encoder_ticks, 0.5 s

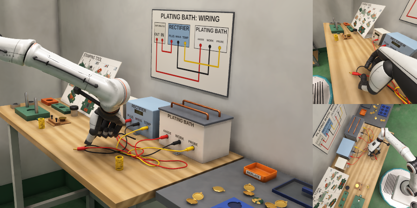R joints 40 29 85 8 103 -117, 537 -198 837, -27 31 -91, 74 67 1, 13, tips 24 43 155, 25 91 157, 9 62 105, -14 57 94, -30 55 84. Torso joints 318. Base. Camera -62 -1312 1323, 61 75 -26, 78 -62 2
2498,2380,3014,2141,3224,722,13,24,43,155,25,91,157,9,62,105,-14,57,94,-30,55,84,318,0,0,2048

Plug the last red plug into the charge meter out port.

2494,2383,3021,2127,3232,701,11,24,44,154,25,89,156,8,63,104,-14,57,94,-30,55,84,318,0,0,2048
